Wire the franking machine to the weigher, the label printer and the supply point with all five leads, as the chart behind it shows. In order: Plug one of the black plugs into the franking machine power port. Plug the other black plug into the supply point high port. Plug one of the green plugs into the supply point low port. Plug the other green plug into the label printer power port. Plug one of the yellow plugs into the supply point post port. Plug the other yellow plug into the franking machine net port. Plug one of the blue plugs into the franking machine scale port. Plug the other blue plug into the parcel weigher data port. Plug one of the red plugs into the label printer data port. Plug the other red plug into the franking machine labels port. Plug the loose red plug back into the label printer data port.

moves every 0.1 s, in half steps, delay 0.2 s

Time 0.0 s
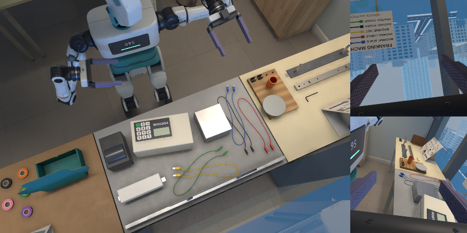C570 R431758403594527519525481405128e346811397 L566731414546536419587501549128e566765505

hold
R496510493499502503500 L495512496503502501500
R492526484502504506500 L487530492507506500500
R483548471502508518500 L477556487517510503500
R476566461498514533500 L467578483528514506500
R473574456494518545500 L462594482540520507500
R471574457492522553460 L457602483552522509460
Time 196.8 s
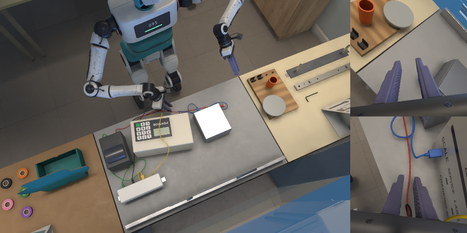C570 R488853393540592496486501401020e387797401 L586813431544572446473454416030e588762535

R506534498
R504526499499500498500
R502518499
R502510499
R500506500
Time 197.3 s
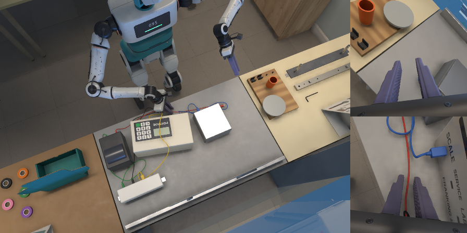C570 R490861392540591495487500401020e388801402 L586813431544572446473454416030e588762535

hold
hold
R500500500500500500480
hold
hold
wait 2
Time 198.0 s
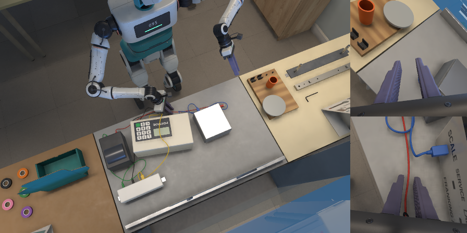C570 R490863392541591494487500401020e388801402 L586813431544572446473454416030e588762535

hold
hold
hold
R490492507
R476484514
R461480521
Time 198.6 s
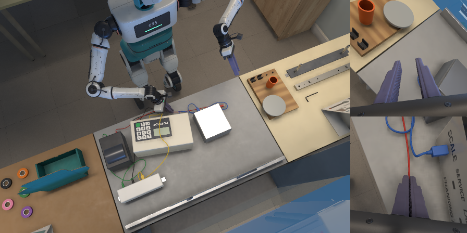C570 R490862392541591494487500401001e388801402 L586813431544572446473454416030e588762535

R448478527
R434482531
R426488532
R421494533
R420496531
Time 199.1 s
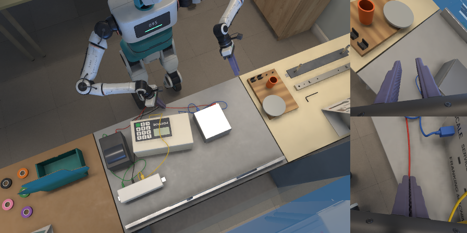C570 R476857399541591494486499401001e376798405 L586813431544572446473454416030e588762535

R418498525
R418500521
R415500513
R413500507
R416500496
